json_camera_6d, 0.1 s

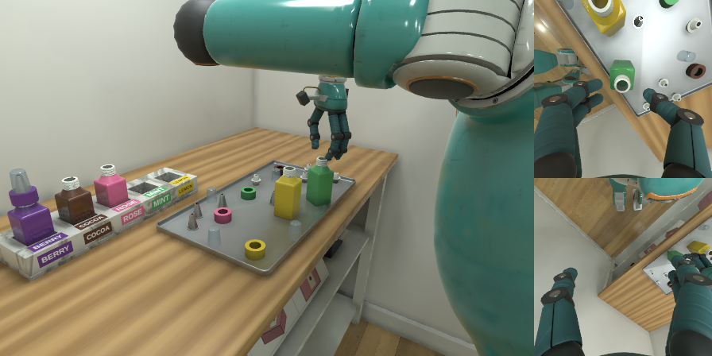R 414 -254 655, -3 92 39, -95 9 -30, 126, tips 0 -75 146, 12 74 147, -12 74 147. L 131 -69 761, -4 92 40, -42 -38 83, 56, tips 0 37 146, 12 -36 147, -12 -36 147. Base. Camera 1170, 3 -92 -39
{"right": {"position": [0.414, -0.254, 0.655], "rotation": [0.309, 0.378, -0.873, -0.950, 0.091, -0.297], "gripper": 0.126, "thumb": [0.000, -0.075, 0.146], "index": [0.012, 0.074, 0.147], "middle": [-0.012, 0.074, 0.147]}, "left": {"position": [0.131, -0.069, 0.761], "rotation": [-0.907, 0.135, -0.398, -0.418, -0.380, 0.825], "gripper": 0.056, "thumb": [0.000, 0.037, 0.146], "index": [0.012, -0.036, 0.147], "middle": [-0.012, -0.036, 0.147]}, "base": [0.000, 0.000, 0.000]}

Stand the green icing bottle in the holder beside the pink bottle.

{"right": {"position": [0.414, -0.254, 0.655], "rotation": [0.309, 0.377, -0.873, -0.950, 0.091, -0.297], "gripper": 0.126, "thumb": [0.000, -0.075, 0.146], "index": [0.012, 0.074, 0.147], "middle": [-0.012, 0.074, 0.147]}, "left": {"position": [0.130, -0.065, 0.763], "rotation": [-0.906, 0.140, -0.401, -0.423, -0.376, 0.825], "gripper": 0.057, "thumb": [0.000, 0.038, 0.146], "index": [0.012, -0.037, 0.147], "middle": [-0.012, -0.037, 0.147]}, "base": [0.000, 0.000, 0.000]}
